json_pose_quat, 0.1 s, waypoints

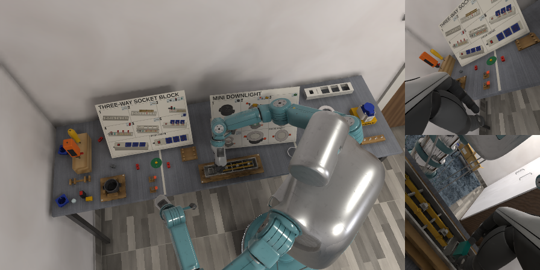R 458 33 51, 14 20 -97, -78 63 2, 13, tips 15 26 124, 15 64 126, 7 45 63. L 478 349 154, 0 0 -100, -99 17 0, 0, tips 15 -36 124, 16 -58 126, 7 -43 74. Base. Camera 56 536 1498, 34 -36 -87, -77 -63 -4
{"right": {"position": [0.458, 0.033, 0.051], "rotation": [0.106, -0.425, 0.897, 0.063], "gripper": 0.013, "thumb": [0.015, 0.026, 0.124], "index": [0.015, 0.064, 0.126], "middle": [0.007, 0.045, 0.063]}, "left": {"position": [0.478, 0.349, 0.154], "rotation": [0.000, -0.644, 0.765, 0.001], "gripper": 0.000, "thumb": [0.015, -0.036, 0.124], "index": [0.016, -0.058, 0.126], "middle": [0.007, -0.043, 0.074]}, "base": [0.000, 0.000, 0.000]}

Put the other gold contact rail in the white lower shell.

{"right": {"position": [0.457, 0.034, 0.047], "gripper": 0.000, "thumb": [0.017, 0.040, 0.121], "index": [0.017, 0.051, 0.122]}, "left": {"position": [0.478, 0.349, 0.153], "rotation": [0.000, -0.642, 0.767, -0.002]}}
